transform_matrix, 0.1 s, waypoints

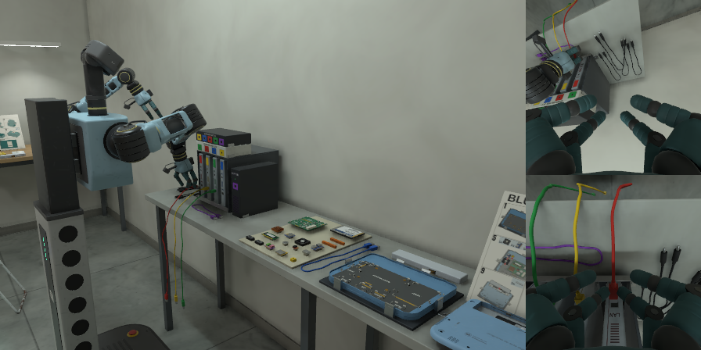R 453 134 842, 25 -1 -97, 1 100 -1, 37, tips 19 -27 111, 19 26 111, -19 12 130, -19 -12 130. L 413 336 1136, 50 -18 -85, 34 94 0, 37, tips 19 26 111, 19 -26 111, -19 -19 131, -19 18 131. Base. Camera -383 -1441 1324, 60 76 -24, 78 -62 -1
right matrix: -0.969 0.007 0.247 0.453 0.005 1.000 -0.008 0.134 -0.247 -0.006 -0.969 0.842; gripper: 0.037; thumb: 0.019 -0.027 0.111; index: 0.019 0.026 0.111; middle: -0.019 0.012 0.130; ring: -0.019 -0.012 0.130
left matrix: -0.798 0.344 0.495 0.413 0.291 0.939 -0.183 0.336 -0.528 -0.002 -0.849 1.136; gripper: 0.037; thumb: 0.019 0.026 0.111; index: 0.019 -0.026 0.111; middle: -0.019 -0.019 0.131; ring: -0.019 0.018 0.131
base: 0.000 0.000 0.000

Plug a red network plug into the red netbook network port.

right matrix: -0.969 0.007 0.247 0.458 0.006 1.000 -0.008 0.134 -0.247 -0.006 -0.969 0.842; thumb: 0.019 -0.026 0.111; index: 0.019 0.027 0.111; middle: -0.019 -0.007 0.120; ring: -0.019 0.007 0.120
left matrix: -0.800 0.344 0.491 0.413 0.292 0.939 -0.183 0.336 -0.524 -0.003 -0.852 1.136; thumb: 0.019 0.027 0.112; middle: -0.019 -0.018 0.131
